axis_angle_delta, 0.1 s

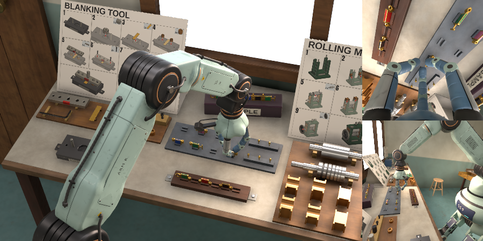R 470 -272 861, -2 1 -100, 99 -14 -2, 13, tips 0 -15 147, 12 8 146, -12 7 146. Camera -641 -396 2171, 67 16 -73, 18 -98 -5

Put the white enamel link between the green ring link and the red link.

position: 2.1 0.0 -0.3; rotation: -0.03 -0.91 -0.41 0.9; gripper: 1.3; index: 0.0 0.0 0.0; middle: 0.0 0.0 0.0
